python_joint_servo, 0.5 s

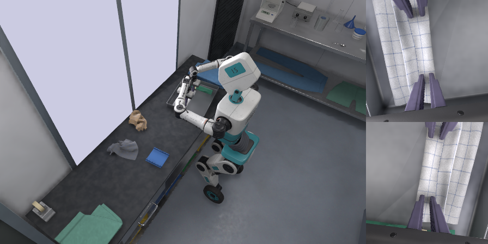R joints 97 32 -108 83 98 -77 -53, 530 -181 21, 0 0 -100, 98 21 0, 14. L joints 83 3 -86 70 82 -91 -12, 497 -30 22, 1 0 -100, -98 -20 -1, 12. Torso joints 252. Base. Camera -290 1231 1639, 33 -53 -78, -81 -58 6
right.servo_j([1.696, 0.558, -1.882, 1.445, 1.708, -1.340, -0.923])
right.gripper.move(0.014)
left.servo_j([1.446, 0.052, -1.505, 1.221, 1.427, -1.583, -0.201])
left.gripper.move(0.012)
torso.move(0.252)
base.move(0.000, 0.000, 0.000)

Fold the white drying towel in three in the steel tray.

right.servo_j([1.681, 0.530, -1.876, 1.388, 1.710, -1.343, -0.950])
right.gripper.move(0.032)
left.servo_j([1.445, 0.039, -1.503, 1.165, 1.424, -1.579, -0.243])
left.gripper.move(0.032)
